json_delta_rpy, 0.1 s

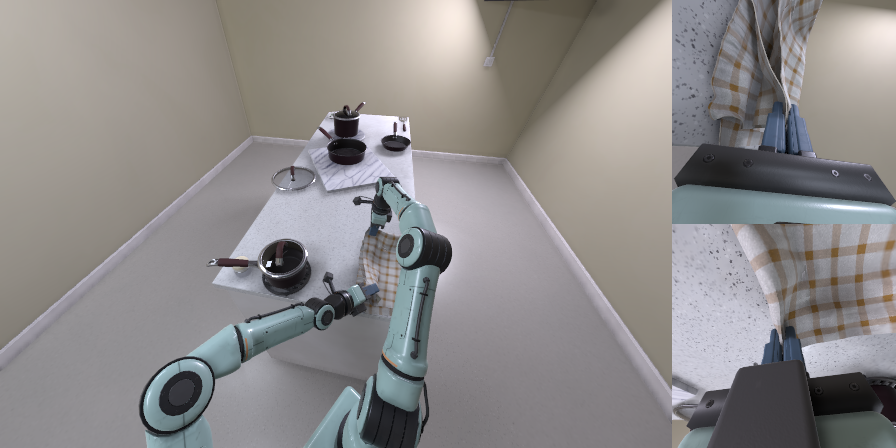R 314 -622 985, 12 0 -99, -55 83 -6, 7. L 170 -418 972, -19 -89 -42, -41 -32 86, 7. Camera 10 -61 1623, 48 -54 -69, -75 -67 0

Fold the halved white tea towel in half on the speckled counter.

{"right": {"position": {"x": 2.1, "y": 0.9, "z": -7.1}, "rotation": {"roll": 0.1, "pitch": 0.3, "yaw": 0.4}, "grip": 0.08}, "left": {"position": {"x": 1.3, "y": 0.8, "z": -5.3}, "rotation": {"roll": 0.6, "pitch": 1.6, "yaw": 0.9}, "grip": 0.06}}
